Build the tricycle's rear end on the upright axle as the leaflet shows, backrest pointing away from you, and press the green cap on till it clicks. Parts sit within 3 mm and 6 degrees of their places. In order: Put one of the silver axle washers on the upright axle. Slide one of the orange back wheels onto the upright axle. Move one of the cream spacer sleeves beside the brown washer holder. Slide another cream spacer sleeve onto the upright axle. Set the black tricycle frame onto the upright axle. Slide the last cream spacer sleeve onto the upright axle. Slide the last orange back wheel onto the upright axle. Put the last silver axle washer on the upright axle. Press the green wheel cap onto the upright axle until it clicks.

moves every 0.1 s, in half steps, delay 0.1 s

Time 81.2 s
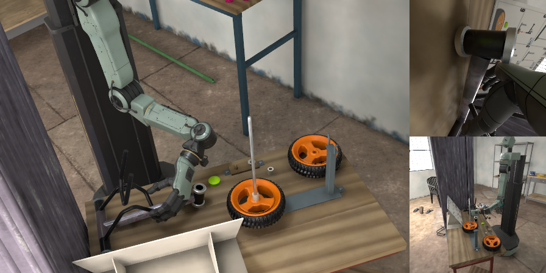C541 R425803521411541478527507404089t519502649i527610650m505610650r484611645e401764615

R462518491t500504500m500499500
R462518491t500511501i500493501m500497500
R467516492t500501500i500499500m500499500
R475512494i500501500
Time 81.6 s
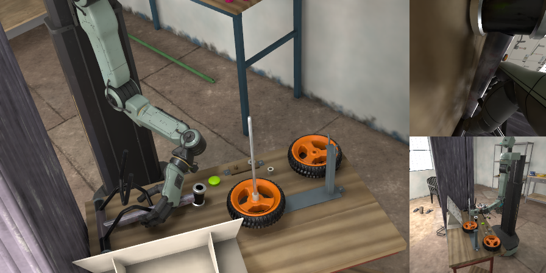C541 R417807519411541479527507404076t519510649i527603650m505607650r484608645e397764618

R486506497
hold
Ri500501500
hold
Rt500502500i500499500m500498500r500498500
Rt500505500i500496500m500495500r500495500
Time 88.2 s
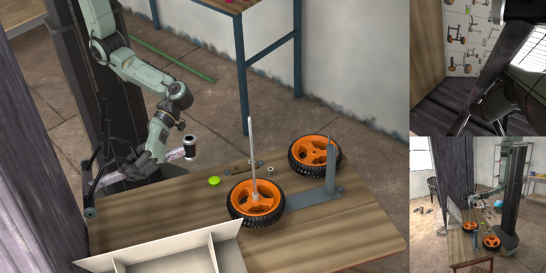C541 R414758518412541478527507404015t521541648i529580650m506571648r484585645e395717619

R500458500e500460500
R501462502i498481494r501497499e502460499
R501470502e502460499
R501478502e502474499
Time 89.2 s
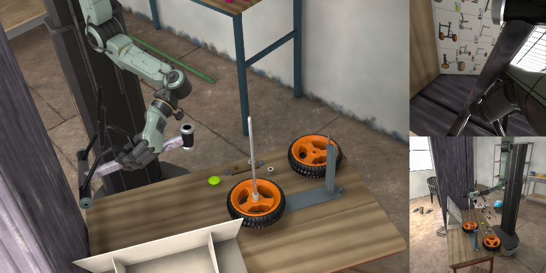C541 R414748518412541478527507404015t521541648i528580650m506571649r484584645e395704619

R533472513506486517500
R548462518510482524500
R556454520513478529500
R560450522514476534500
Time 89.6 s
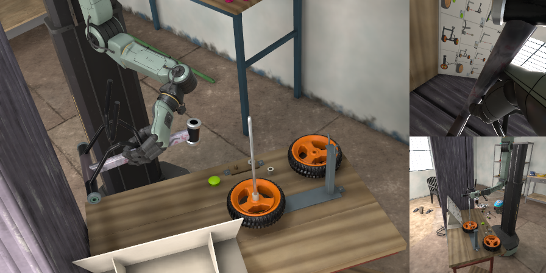C541 R420743520410533472535515407015t521541648i528580650m506571649r484584645e396704619

R560448522515476536500
R562446521516476535500
R563448523516476535500
R561450524516476535500
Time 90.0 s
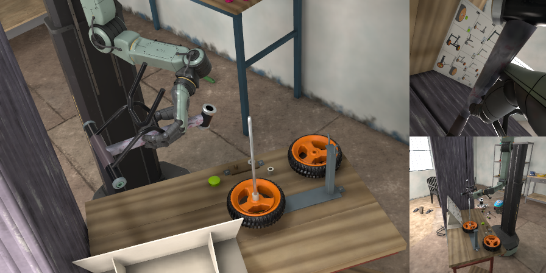C541 R434732524411513457545536418015t520541648i528580650m506571649r484584645e399704617

R561448524515476536500
R559448525514474534500
R558452526514472534500
R558450526512470532500
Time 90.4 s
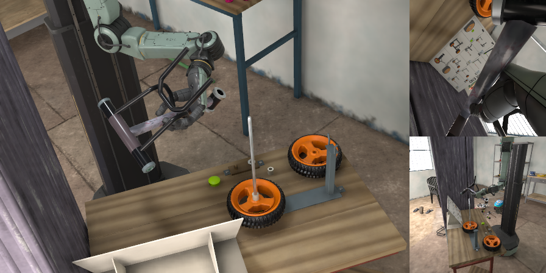C541 R448721528420497440548558434015t520541648i528580650m506571649r484584645e403704616

R558450526511472533500
R558448526511472533500
R558446523511472533500
R558444523511476533500
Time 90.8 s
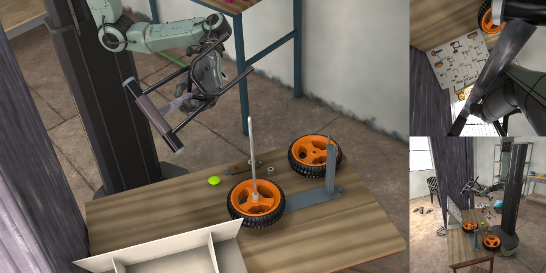C541 R462710533438486423544576451015t520541648i528580650m506571649r484585645e406703617

R558442523512478535500
R557440521514480534500t500520493i498480494
R557438521515482536500
R557438521516482535500
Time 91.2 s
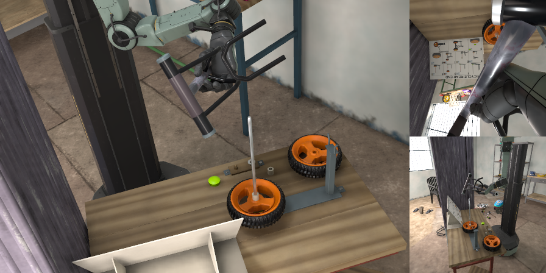C541 R476698538459481411529590467015t520541648i528580650m506572649r484585645e415702616

R557440521518482534500
R556444522519482535500
R554448523520482532500
R548462522519482528500
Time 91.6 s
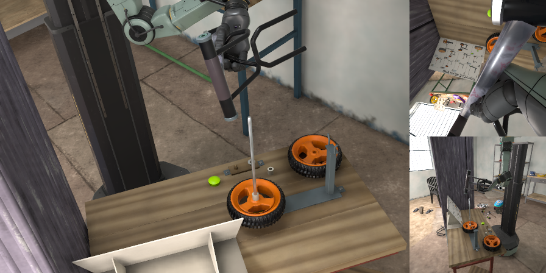C541 R490686542477486404506599484015t520541648i527581650m505572649r484585645e429698615

R539478518517484525500
R524500513510490517500
R511514507505494509500t502520493r500498500
R504512502
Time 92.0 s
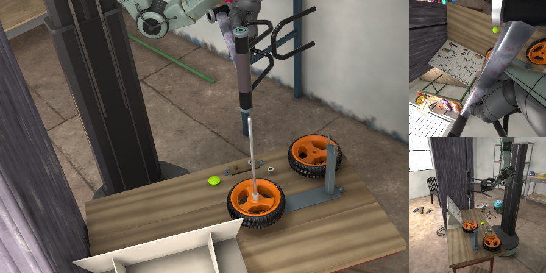C541 R500682546491496401487599497015t519541648i527580650m505572649r484585645e438694615

hold
hold
hold
hold
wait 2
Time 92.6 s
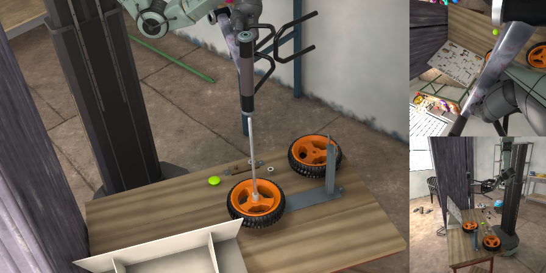C541 R501684547492497400486599498016t519542648i527581650m505572649r484586645e438694615

R497496502
Rt503519493m500497499
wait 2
R499504498500500496500
R495510496500500493500
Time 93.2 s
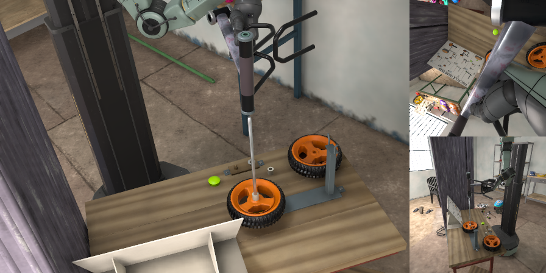C541 R500684547492497400486599498016t519541648i527581650m505572649r484586645e438694615

R495510496499500494500
R496508498499500494500
R497504499
hold
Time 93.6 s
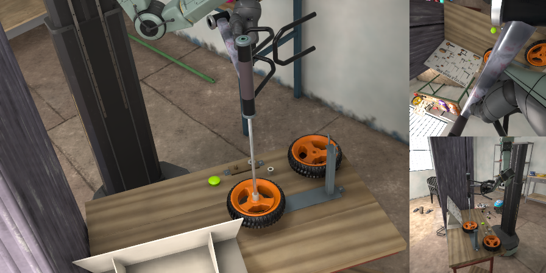C541 R500687546492497400490600498015t519541648i527581650m505572649r484586645e436695615

Rt504519493
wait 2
R498496501500500500500
R497496502
R498496501500500500500
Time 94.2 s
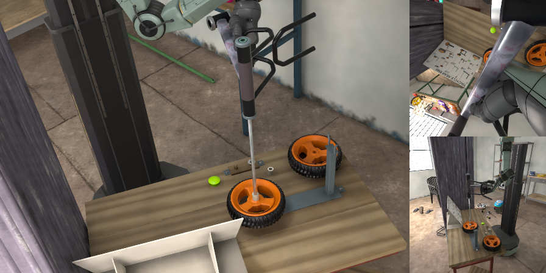C541 R500687546492497400490599498016t519541648i527581650m505572649r484586645e436695615

R498496501
hold
hold
R498498501
R498500501t505519493i499479493
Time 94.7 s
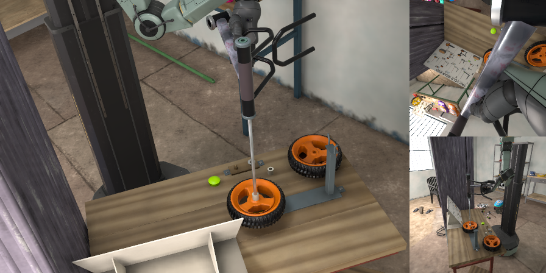C541 R500687546492498400490599499016t519541648i527581650m505572649r484586645e436695615

R498502501
R498504501
R498504501
R498504501
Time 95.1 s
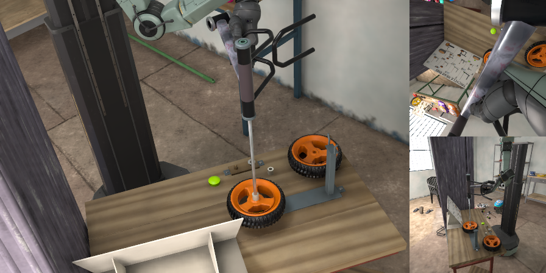C541 R500688546492498400489599498016t519541648i527581650m505572649r484586645e435695615

R500504500
R500504500
R498502501
R498502501
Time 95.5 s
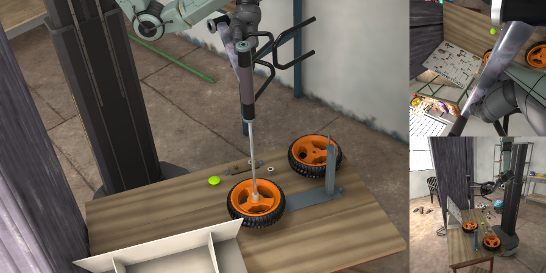C541 R500690546492498400490599498016t519541648i527581650m505572649r484586645e435695615

R498500501
R498498501
hold
hold
R498506501
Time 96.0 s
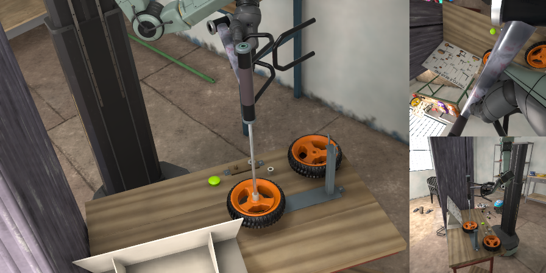C541 R500691546492498400490599498016t519541648i527581650m505572649r484586645e434696615

R498518501
R498528501
R498534501t506519494m501498499
R498540501
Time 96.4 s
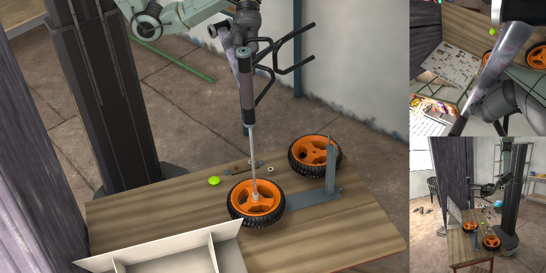C541 R500695546492497400490599498015t519541648i527580650m505572649r484586645e433696615

R498546501
R497552499
R497560499
R497566499
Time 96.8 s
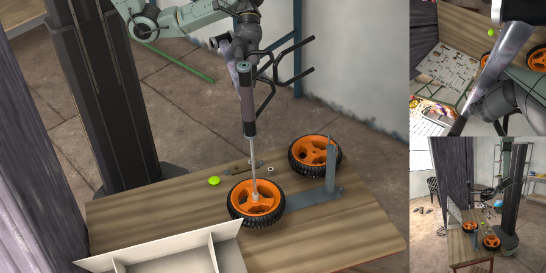C541 R500706546492497400490599498016t520541648i527581650m506572649r484585645e430697615

R497570499
R499574498
R499576498
R497576499
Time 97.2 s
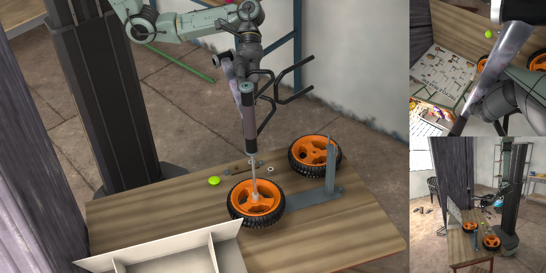C541 R500722546492497400489599498016t520541648i527580650m506572649r484585645e428698616

R496574498
R496572498
R499570498
R499564498
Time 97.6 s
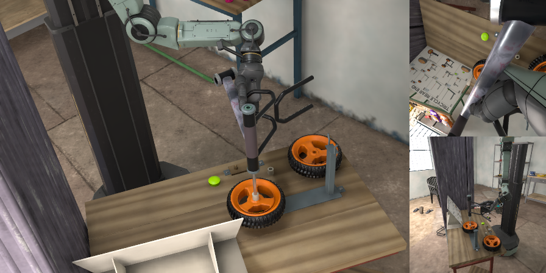C541 R500740546492497400489599498016t520541648i527580650m506573649r484585645e428698616

R499556498
R496550498
R498544497
R499538498
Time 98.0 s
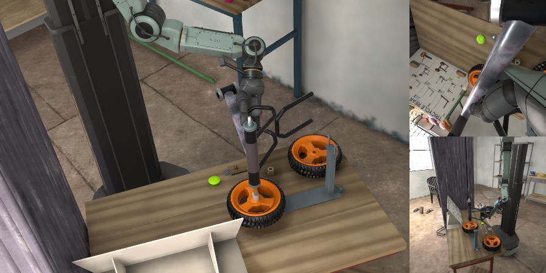C541 R500753546492497400489599497016t520541648i527580650m506573649r484585645e432696615

R499532498
R498524497
R499516498
R499508498
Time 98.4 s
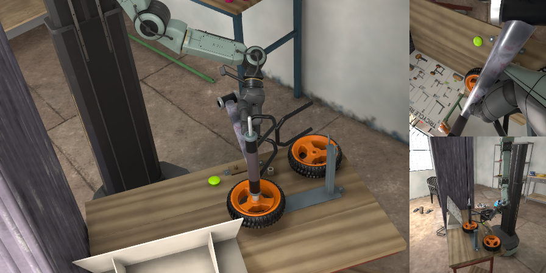C541 R500761546492497400489599498016t520541648i527580650m506573649r484585645e436695615

hold
hold
hold
R499498498500500500500t503510497i499489497m500499500r500499500
Rt501500500i500499500m500499500r500499500
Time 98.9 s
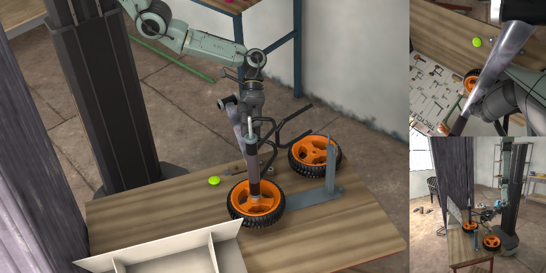C541 R500763546492497400489599498016t520541648i527580650m506573649r484585645e437694614

R499496498t500499500i500501500m500501500r500501500
Rr500501500
Rt500499500i500500499m500502500r500501500
Rt500499500i500500499m500502500r500501500
Rt500495500i500504500m500506500r500504500
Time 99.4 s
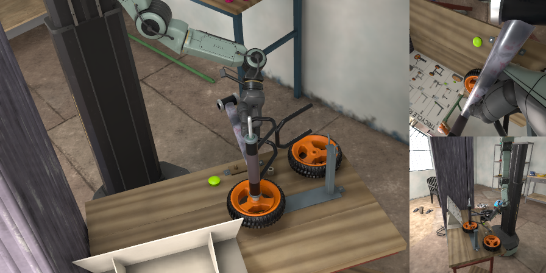C541 R499763546492497400489599498020t520539648i527583650m506574649r484588645e437694614

Rt500489500i500508500m500510500r500509500
Rt500486501i500511500m500513501r500511500
Rt500486501i500510500m500513501r500514500
Rt500487501i500509500m500512501r500513500
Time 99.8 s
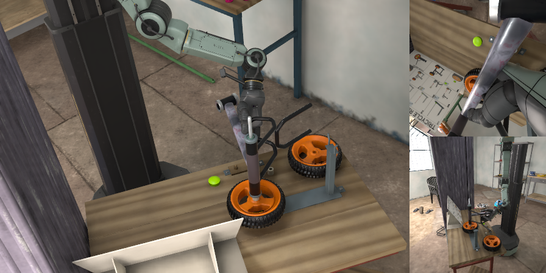C541 R500762546492497400489599498043t520527649i527593650m506586649r484599645e437694614

Rt500488500i500509500m500511500r500510500
Rt500488500i500510500m500511500r500508500
Rt500488500i500510500m500511500r500508500
Rt500488500i500510500m500511500r500509500
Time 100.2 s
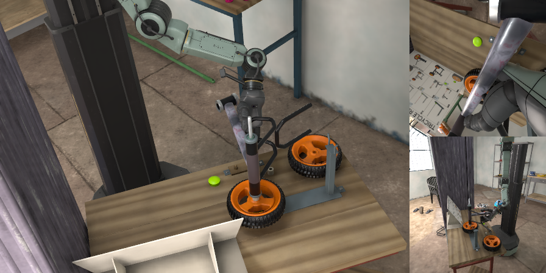C541 R499763546492497400489599498072t520512649i527605650m505601650r484613645e437694614

Rt500489500i500510500m500511500r500511500
Rt500489499i500508500m500511500r500509500
Rt500489499i500507500m500511500
Rt500489499i500506500m500511500
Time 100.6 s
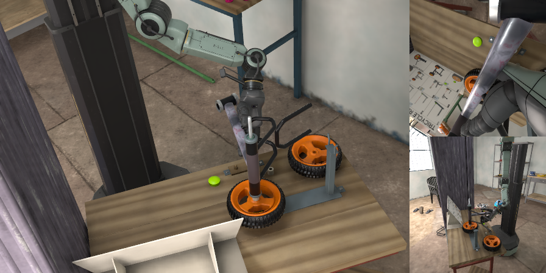C541 R499763546492497400489599498100t520498649i527618650m505615650r484625645e437694614

Rt500491499m500509500
Ri500504499
hold
hold
hold
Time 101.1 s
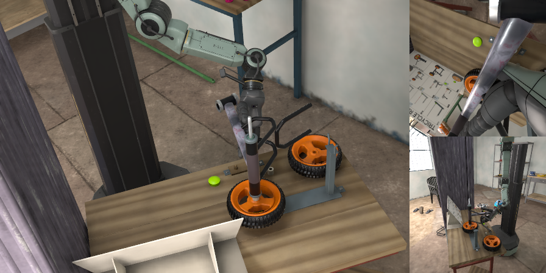C541 R499763546492497400489599498115t520487648i527625649m505626650r484626645e437694614

R499500503
R501500506
R502500511
R502500515
R504500519
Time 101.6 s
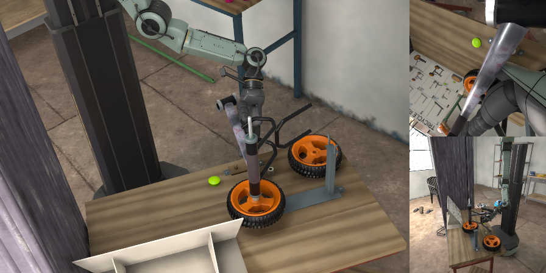C541 R500763548492497400489599498115t520487648i527625649m505626650r484626645e437694615

R504500521
R504500526
R505502527
R506500529
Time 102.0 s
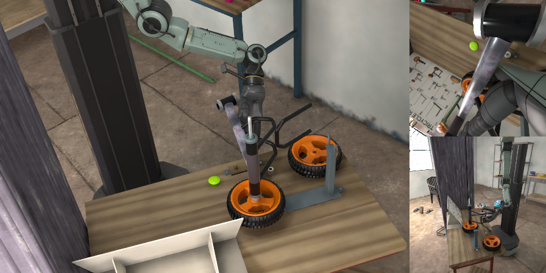C541 R501763553492497400489599498115t520487648i527625649m505626650r484626645e438694617

R506500534
R507502538
R507502538
R504500530
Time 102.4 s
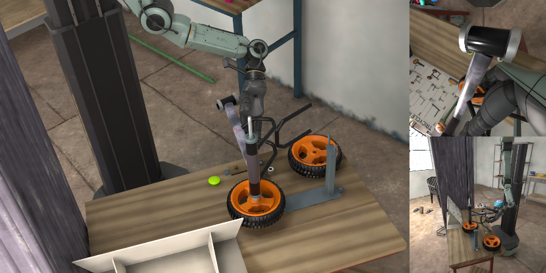C541 R502763561492497400489599498115t520487648i527625649m505626650r484626645e440693619

hold
R501500502
hold
hold
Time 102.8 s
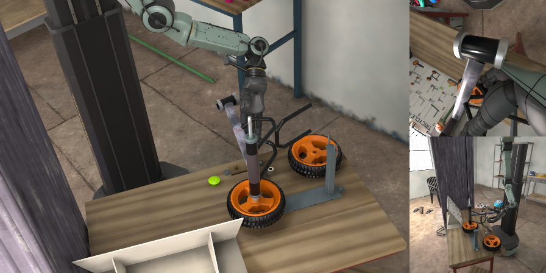C541 R503763564492497400489599498115t520487648i527625649m505626650r484626645e441693621

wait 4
Rm500498500
Ri498500500m500479498r500490501
Ri495500500m500448484r499462496
Ri494500499m502435456r501429468
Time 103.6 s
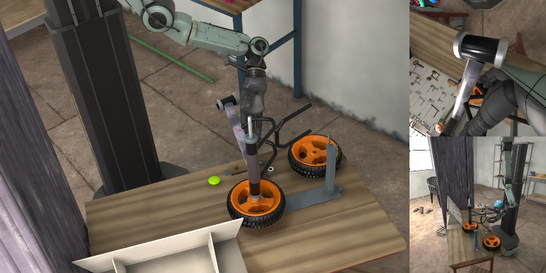C541 R503763564492497400489599498115t520487647i527625649m505620650r484624645e441693621

Ri495500499m503455448r503437439
Rm502480464r502466446
hold
Rm500498492r501499492
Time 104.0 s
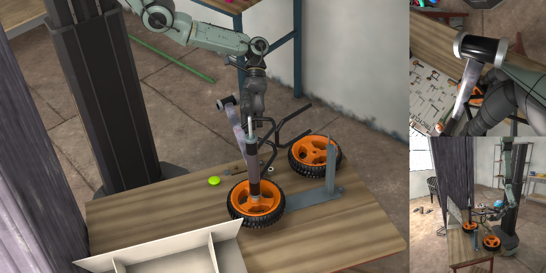C541 R503763564492497400490599498083t520487647i520625648m508554598r486548590e441693621

Rr500501495
Rr500501496
hold
hold
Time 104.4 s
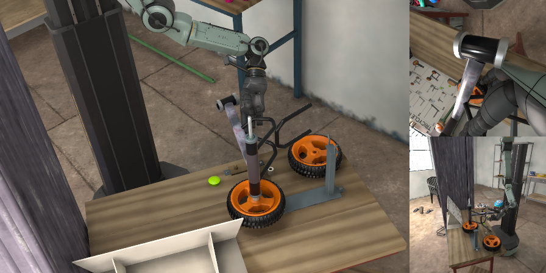C541 R503763564492497400489599498083t520487647i520625648m508553590r486548580e441693621

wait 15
R506488506508502490500t500503501i500491502
R512476512516502483500t500506501i500487502
R511466510518502480500t499509501i499486501
R506460506517502478500t499510500i499488500
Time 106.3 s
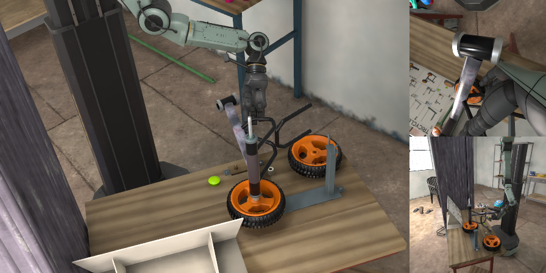C541 R504761565491504400496600504075t520490648i520617650m508553590r486548580e436695621

R505456501519502477500t500510500i500489500
R505450497522502478500t500510500i500489500
R504444491520504476500t500511500i500490500
R502440485522504475500t500511500i500495500
